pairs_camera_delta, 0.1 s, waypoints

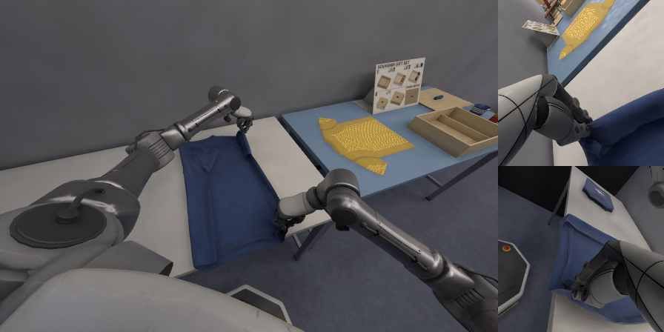R 125 198 582, 0 66 75, -100 -3 3, 0, tips 17 45 135, 25 56 136, 9 55 137, -11 52 132. L -24 -186 886, -7 52 85, -94 26 -23, 0, tips 17 -40 135, 26 -53 135, 9 -54 135, -11 -51 132. Base. Head 22 48. Camera 642, 0 -67 -75

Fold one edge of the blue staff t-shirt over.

R: position x=-11 y=-2 z=-5 rotation rx=-0.1 ry=-0.6 rz=-0.2 thumb thumb_x=+5 thumb_y=+41 thumb_z=-22 index index_x=-5 index_y=-22 index_z=-11 middle middle_x=-4 middle_y=-16 middle_z=-9 ring ring_x=+0 ring_y=+0 ring_z=+0 | L: position x=-16 y=-2 z=-10 rotation rx=+0.5 ry=+0.8 rz=+0.7 thumb thumb_x=+6 thumb_y=-44 thumb_z=-23 index index_x=-8 index_y=+23 index_z=-11 middle middle_x=-3 middle_y=+11 middle_z=-6 ring ring_x=+0 ring_y=+0 ring_z=+0 | base forward=+0 left=+0 turn_left=-0.1 | head pan=-0.8 tilt=+0.0
